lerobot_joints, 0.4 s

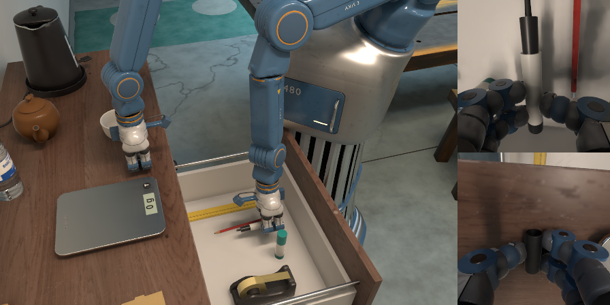R joints 1 65 -29 90 17 24 -75, 487 -302 254, 0 0 -100, 70 71 0, 12, tips 0 -18 115, 15 16 117, -15 16 117. L joints -39 110 -25 84 37 0 52, 361 -4 51, 12 12 -99, -70 -70 -17, 9, tips 0 16 107, 15 -16 109, -15 -16 109. Torso joints 297. Camera 1005 245 919, -65 -37 -67, -49 87 -1
{"right_j1.pos": 1.3, "right_j2.pos": 64.9, "right_j3.pos": -29.2, "right_j4.pos": 90.3, "right_j5.pos": 17.2, "right_j6.pos": 23.9, "right_j7.pos": -74.6, "right_grip.pos": 10, "right_thumb_x.pos": 0.0, "right_thumb_y.pos": -18.1, "right_thumb_z.pos": 115.0, "right_index_x.pos": 15.3, "right_index_y.pos": 16.0, "right_index_z.pos": 117.3, "right_middle_x.pos": -15.2, "right_middle_y.pos": 16.3, "right_middle_z.pos": 117.2, "left_j1.pos": -39.4, "left_j2.pos": 109.7, "left_j3.pos": -25.2, "left_j4.pos": 83.6, "left_j5.pos": 37.1, "left_j6.pos": -0.4, "left_j7.pos": 52.0, "left_grip.pos": 8, "left_thumb_x.pos": 0.0, "left_thumb_y.pos": 16.2, "left_thumb_z.pos": 106.6, "left_index_x.pos": 15.3, "left_index_y.pos": -15.8, "left_index_z.pos": 109.2, "left_middle_x.pos": -15.0, "left_middle_y.pos": -15.7, "left_middle_z.pos": 109.4, "t1.pos": 297.1}

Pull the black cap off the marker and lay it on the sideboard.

{"right_j1.pos": 1.3, "right_j2.pos": 64.9, "right_j3.pos": -29.2, "right_j4.pos": 90.3, "right_j5.pos": 17.2, "right_j6.pos": 23.9, "right_j7.pos": -74.6, "right_grip.pos": 11, "right_thumb_x.pos": 0.0, "right_thumb_y.pos": -19.1, "right_thumb_z.pos": 115.0, "right_index_x.pos": 15.3, "right_index_y.pos": 17.1, "right_index_z.pos": 117.4, "right_middle_x.pos": -15.2, "right_middle_y.pos": 17.3, "right_middle_z.pos": 117.3, "left_j1.pos": -39.4, "left_j2.pos": 109.7, "left_j3.pos": -25.2, "left_j4.pos": 83.7, "left_j5.pos": 37.1, "left_j6.pos": -0.4, "left_j7.pos": 52.0, "left_grip.pos": 0, "left_thumb_x.pos": 0.0, "left_thumb_y.pos": 6.5, "left_thumb_z.pos": 99.2, "left_index_x.pos": 14.5, "left_index_y.pos": -4.7, "left_index_z.pos": 100.2, "left_middle_x.pos": -14.9, "left_middle_y.pos": -4.8, "left_middle_z.pos": 100.6, "t1.pos": 297.1}
